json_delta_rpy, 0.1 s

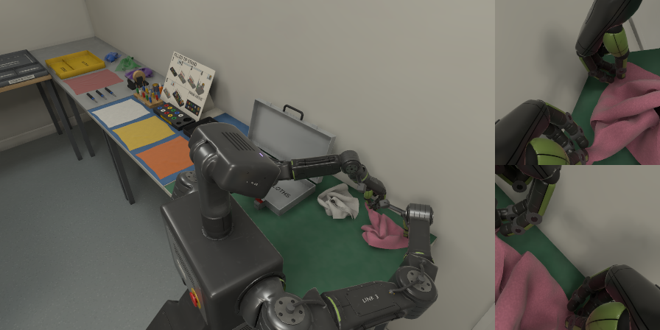R 691 -78 25, 1 -1 -100, 93 38 0, 0, tips 18 47 124, 24 66 125, 6 45 125, -10 40 66, -21 39 59. L 663 69 54, 0 0 -100, -85 52 0, 0, tips 17 -49 122, 23 -62 124, 4 -52 124, -10 -43 56, -22 -42 51. Base. Camera -154 -446 937, 39 68 -62, 86 -51 -2

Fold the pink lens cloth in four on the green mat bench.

{"right": {"thumb": {"thumb_x": 2.1, "thumb_y": 10.4, "thumb_z": -5.7}, "index": {"index_x": -1.0, "index_y": -5.7, "index_z": -1.9}, "middle": {"middle_x": -0.9, "middle_y": -5.7, "middle_z": -2.8}, "ring": {"ring_x": 0.1, "ring_y": 0.6, "ring_z": -3.2}, "little": {"little_x": -0.2, "little_y": 0.0, "little_z": -2.0}}}
